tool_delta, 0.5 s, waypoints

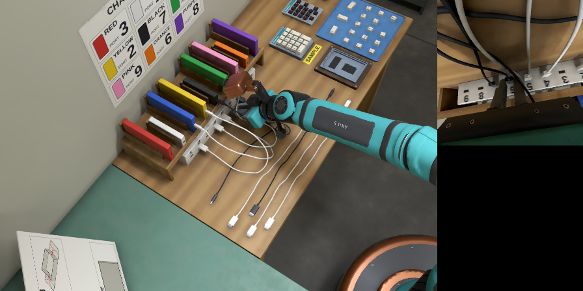R -10 1161 766, -63 65 43, -56 0 -83, 15. Camera 1199, -6 87 49, 100 6 0

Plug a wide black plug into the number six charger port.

R499500502500503501485
